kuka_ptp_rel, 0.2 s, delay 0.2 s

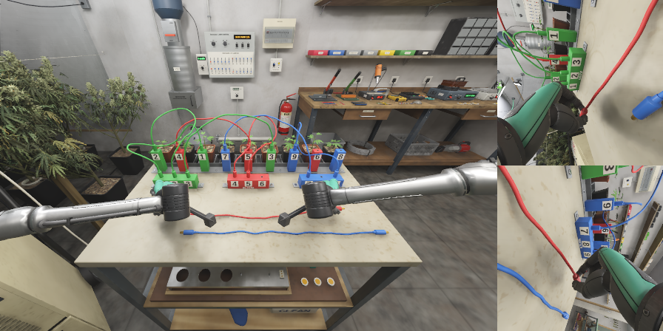R joints 115 44 -128 120 -140 92 -112, 489 -266 47, 1 -71 -70, 100 1 0, 1, tips 15 35 124, 16 58 126, 6 44 65, -10 41 58, -21 40 52. L joints 86 53 -97 121 25 -103 53, 485 274 47, 0 71 -71, -100 -1 -1, 1, tips 15 -35 124, 17 -58 126, 6 -44 64, -9 -41 57, -21 -41 52. Torso joints 242. Base. Head 0 28. Camera 149 0 450, 81 0 -58, 0 -100 0

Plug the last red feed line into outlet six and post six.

R: PTP_REL {A1 1.38, A2 2.82, A3 1.36, A4 1.13, A5 0.66, A6 -0.69, A7 1.40}
R: GRIP(0.5)
L: PTP_REL {A1 -0.12, A2 -1.77, A3 2.46, A4 0.19, A5 1.26, A6 -2.43, A7 3.67}
L: GRIP(0.0)
